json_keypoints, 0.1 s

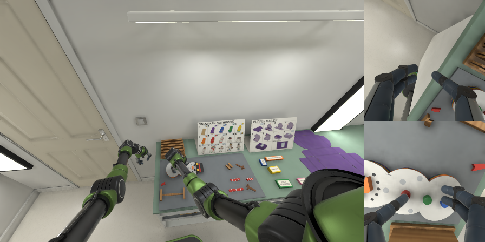R 572 -97 913, -2 11 -99, -21 97 11, 62, tips 0 -39 139, 12 40 141, -12 40 141. L 681 158 949, 0 0 -100, 27 -96 0, 28, tips 0 23 145, 12 -22 147, -12 -22 146. Base. Camera 114 -17 1850, 72 -16 -68, -21 -98 0
{"right": {"points": [573.9, -110.3, 1031.9, 580.6, -136.9, 908.0, 563.1, -56.9, 917.3], "thumb": [0.0, -39.4, 138.8], "index": [11.5, 40.1, 140.8], "middle": [-11.5, 40.0, 141.3]}, "left": {"points": [680.8, 158.5, 1069.1, 687.3, 135.4, 949.2, 674.3, 181.3, 949.1], "thumb": [0.0, 23.1, 145.1], "index": [11.5, -21.6, 146.7], "middle": [-11.5, -21.8, 146.4]}, "base": [0.0, 0.0, 0.000]}

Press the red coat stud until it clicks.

{"right": {"points": [573.5, -112.7, 1027.3, 579.0, -137.3, 902.7, 561.2, -55.9, 914.2], "thumb": [0.0, -41.7, 141.4], "index": [11.5, 39.9, 140.9], "middle": [-11.5, 39.9, 141.4]}, "left": {"points": [681.8, 158.2, 1068.7, 688.3, 134.8, 948.7, 675.1, 181.4, 948.7], "thumb": [0.0, 23.3, 145.0], "index": [11.5, -21.5, 146.8], "middle": [-11.5, -22.4, 147.0]}}
